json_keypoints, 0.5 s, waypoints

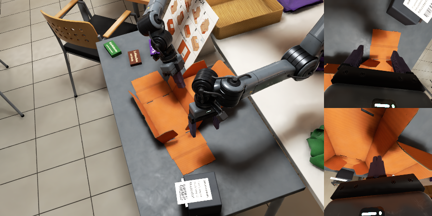R 439 -154 99, -2 44 -90, -95 -30 -12, 0. L 545 96 150, 12 10 -99, 95 -31 8, 80. Base. Camera 959 528 1052, -32 -53 -79, -77 63 -11
{"right": {"points": [441.5, -206.4, 206.9, 448.5, -150.9, 100.2, 429.6, -156.9, 97.8]}, "left": {"points": [531.0, 84.1, 268.2, 592.5, 81.1, 153.7, 497.6, 111.6, 145.6]}, "base": [0.0, 0.0, 0.000]}

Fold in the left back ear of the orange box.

{"right": {"points": [417.3, -252.7, 207.1, 428.5, -197.9, 100.2, 409.2, -212.4, 93.7]}, "left": {"points": [542.3, 43.8, 266.2, 605.0, 42.0, 150.5, 502.4, 75.1, 144.8]}}
